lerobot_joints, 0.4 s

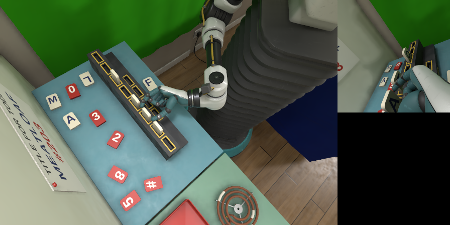R joints -16 18 113 122 86 -19, 342 -440 120, 74 -60 -31, -63 -78 0, 29, tips 15 16 124, 15 76 126, 7 45 64, -10 42 57, -22 41 52. Torso joints 440. Base. Camera 594 -392 738, -39 3 -92, -19 98 11
{"j1.pos": -15.7, "j2.pos": 17.7, "j3.pos": 113.4, "j4.pos": 122.0, "j5.pos": 86.3, "j6.pos": -18.8, "grip.pos": 31, "thumb_x.pos": 14.7, "thumb_y.pos": 15.8, "thumb_z.pos": 124.3, "index_x.pos": 14.7, "index_y.pos": 75.8, "index_z.pos": 125.6, "middle_x.pos": 6.8, "middle_y.pos": 44.5, "middle_z.pos": 64.2, "ring_x.pos": -10.2, "ring_y.pos": 41.7, "ring_z.pos": 56.7, "little_x.pos": -22.1, "little_y.pos": 40.8, "little_z.pos": 51.7, "t1.pos": 439.8, "forward.pos": 0.0, "left.pos": 0.0, "turn_left.pos": 0.0}

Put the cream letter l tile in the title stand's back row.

{"j1.pos": -18.5, "j2.pos": 17.0, "j3.pos": 118.7, "j4.pos": 118.1, "j5.pos": 84.7, "j6.pos": -20.2, "grip.pos": 29, "thumb_x.pos": 14.8, "thumb_y.pos": 15.9, "thumb_z.pos": 124.3, "index_x.pos": 14.7, "index_y.pos": 75.9, "index_z.pos": 125.6, "middle_x.pos": 5.8, "middle_y.pos": 43.1, "middle_z.pos": 73.1, "ring_x.pos": -10.2, "ring_y.pos": 40.7, "ring_z.pos": 63.5, "little_x.pos": -21.4, "little_y.pos": 39.0, "little_z.pos": 56.8, "t1.pos": 439.8, "forward.pos": 0.0, "left.pos": -0.1, "turn_left.pos": 0.0}
